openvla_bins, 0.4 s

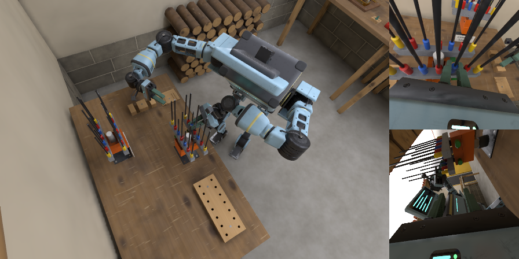R -169 -160 1134, 82 53 -22, -6 46 88, 44. L -14 -19 1021, -83 45 34, -29 -86 42, 14. Base. Camera 1876, 7 -46 -88

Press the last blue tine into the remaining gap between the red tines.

128 128 128 128 128 128 102 127 133 140 124 131 126 0 128 128 128
